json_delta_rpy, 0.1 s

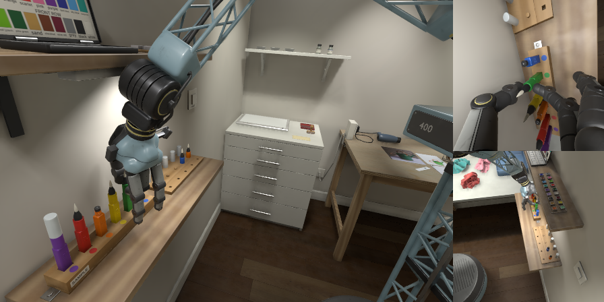R 876 -45 116, 36 -25 -90, -75 49 -44, 15, tips 0 -20 175, 30 95 176, 0 18 177, -30 95 176. Base. Camera 644 451 443, -3 -91 -41, -100 0 7

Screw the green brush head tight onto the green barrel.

{"arm": {"grip": 0.00}}
